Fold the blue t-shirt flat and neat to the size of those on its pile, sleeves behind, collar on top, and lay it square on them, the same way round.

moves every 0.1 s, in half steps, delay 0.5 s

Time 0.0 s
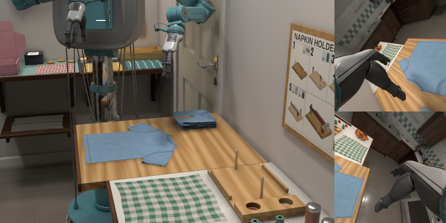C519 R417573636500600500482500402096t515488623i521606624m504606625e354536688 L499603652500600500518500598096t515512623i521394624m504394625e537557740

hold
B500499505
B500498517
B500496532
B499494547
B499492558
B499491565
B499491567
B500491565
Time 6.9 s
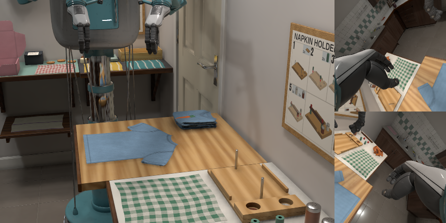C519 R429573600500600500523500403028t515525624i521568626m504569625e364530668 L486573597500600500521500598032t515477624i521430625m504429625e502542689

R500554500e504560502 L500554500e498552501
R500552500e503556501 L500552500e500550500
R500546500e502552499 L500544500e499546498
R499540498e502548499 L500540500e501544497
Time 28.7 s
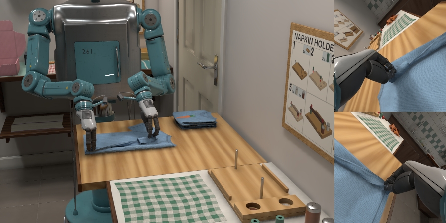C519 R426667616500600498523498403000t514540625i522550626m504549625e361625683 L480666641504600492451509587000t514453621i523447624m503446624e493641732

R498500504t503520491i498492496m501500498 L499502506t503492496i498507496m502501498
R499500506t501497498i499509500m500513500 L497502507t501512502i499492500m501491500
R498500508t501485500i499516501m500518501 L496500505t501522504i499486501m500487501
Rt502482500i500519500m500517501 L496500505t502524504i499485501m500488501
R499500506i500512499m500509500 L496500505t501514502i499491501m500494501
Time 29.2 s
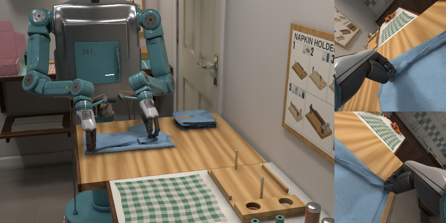C519 R426667616500600500523500403000t514540625i522550626m504549625e361625683 L480666642503600494451507587000t514453621i523447624m503446624e493641732

R499500506t500496500i500504499m500502500 L497500507t500504500i500497500
R498500508i500499499 L497500507
R498500508i500499500 L497500507i500501500
R499500506 L496502505
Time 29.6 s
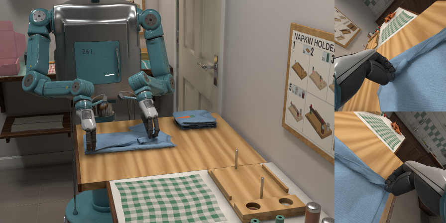C519 R426667617500600500523500403015t515533624i521562626m504564625e360626684 L479666643503600494451507587016t515467623i521436625m504435625e492641733

hold
L500500500
hold
hold
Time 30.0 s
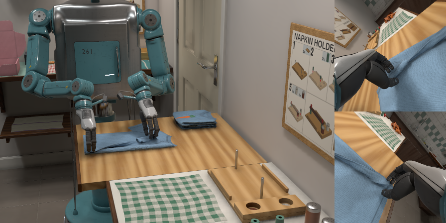C519 R426667619500600500523500403029t515525624i521569625m504569625e360626684 L479666644503600494451507587029t515475624i521431625m504431625e492641734

R500500504e495498496 L499500503503500501500
R498500508501500502500 L497500507504502502500
R497502509503500501500 L494502509505502504500
R498502511503500501500 L495502510507502503500
R497500514503500501500 L493502512507502503500
R497500514504500502500 L493502512507502503500
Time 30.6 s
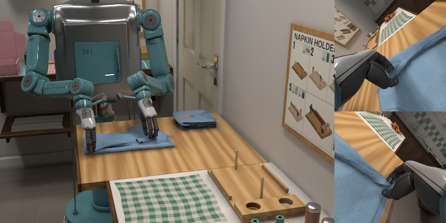C519 R425667619500600500523500403029t515525624i521569625m504569625e359626684 L478666645503600494451507587028t515475624i521432625m504431625e492641734

R497502514506500501500 L494502513508502505500
R498502511 L495502510508502505500
R497502509503500501500 L497502509507502503500
R497500509 L495502508504502502500
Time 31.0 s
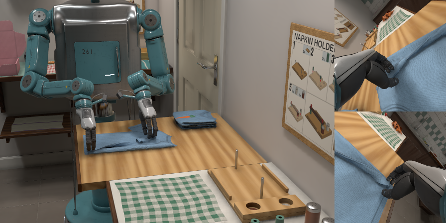C519 R425667621499600501523501403029t515525624i521569625m504569625e358627685 L477667647501600498452502588028t515475624i521432625m504431625e492642734

hold
hold
hold
R502500496 L499500503
